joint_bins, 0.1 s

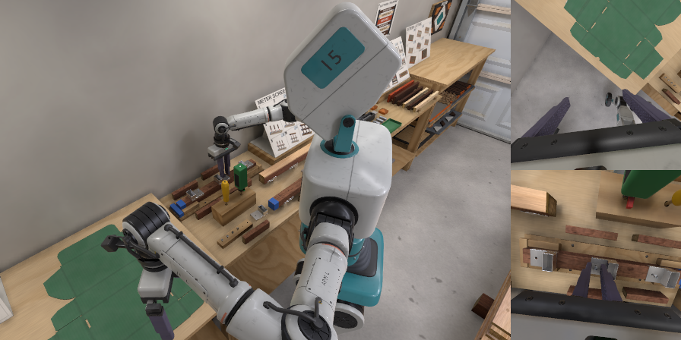R joints 74 40 -83 72 -100 83 60, 556 -281 74, 0 1 -100, 47 88 1, 21. L joints 4 110 14 105 114 -101 38, 346 455 358, 0 0 -100, 33 -94 0, 128. Torso joints 356. Base. Camera 63 718 1020, 25 -72 -64, -95 -32 -1

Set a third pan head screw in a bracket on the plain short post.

132 126 129 128 129 133 126 42 128 128 128 128 128 128 128 255 128 128 128 128
